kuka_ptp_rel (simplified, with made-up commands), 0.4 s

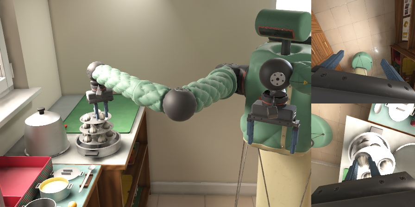R joints 97 -8 85 117 -98 -92 16, 490 -686 179, 0 0 -100, 82 -57 0, 30. L joints 112 42 -91 110 110 -97 69, 685 133 322, 0 0 -100, 0 -100 0, 110. Torso joints 528. Base. Camera 1647 388 830, -77 -52 -36, -54 84 -5

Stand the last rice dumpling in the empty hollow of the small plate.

R: PTP_REL {A1 -0.34, A2 0.01, A3 0.33, A4 0.05, A5 0.42, A6 0.19, A7 -0.02}
R: GRIP(45.3)
